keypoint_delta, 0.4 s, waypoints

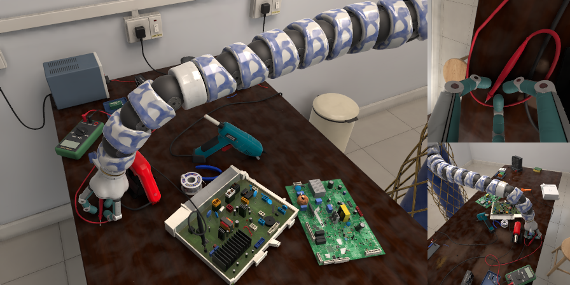R -290 739 547, -33 94 -7, 92 34 19, 21, tips 0 -24 141, 14 8 132, -14 7 132. Camera 1492, 0 67 74, 100 0 0

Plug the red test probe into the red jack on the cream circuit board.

R500501500504502501496499499t500541479i500500500m500501501
